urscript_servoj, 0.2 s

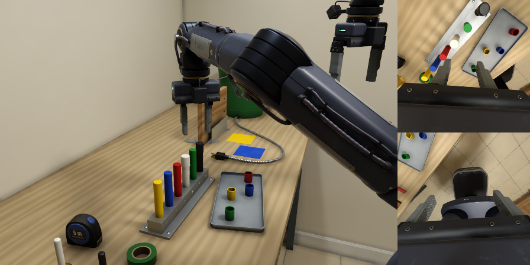R joints -51 31 -2 68 -12 97 49, 372 60 342, 0 0 -100, 0 -100 0, 110. L joints 29 42 46 54 -49 95 -7, 571 363 210, 0 0 -100, -20 -98 0, 48. Torso joints 508. Camera -122 700 480, 84 -42 -34, -45 -89 -1
servoj([-0.8881, 0.5339, -0.0308, 1.1817, -0.2117, 1.6937, 0.8617]) # right
rq_move(0) # right
servoj([0.5033, 0.7383, 0.7997, 0.9427, -0.8559, 1.6604, -0.1137]) # left
rq_move(144) # left
set_torso([0.508])

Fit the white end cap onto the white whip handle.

servoj([0.5043, 0.7343, 0.8011, 0.9496, -0.8520, 1.6616, -0.1101]) # left
